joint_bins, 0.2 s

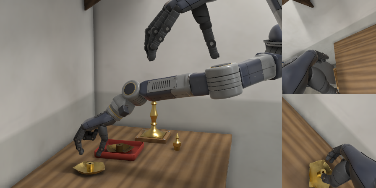R joints -33 83 102 66 -55 -40 -48, 700 -200 74, 15 -1 -99, 99 -7 16, 38, tips 15 20 124, 23 74 126, 6 73 126, -10 40 66, -22 39 59. L joints 49 100 -31 78 67 -116 18, 501 330 445, 0 0 -100, -100 0 0, 96, tips 15 12 123, 21 -106 124, 4 -106 125, -13 -107 122, -28 -104 102. Torso joints 590. Base. Camera 637 1106 528, -7 -98 -20, -100 7 1

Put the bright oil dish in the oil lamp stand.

126 127 130 137 139 130 117 101 128 128 128 128 128 128 128 128 128 128 128 128 128 128 128 128 127 128 129 128 128 128 255 128 128 128 128 128 128 128 128 128 128 128 128 128 128 128 129 128 128 128
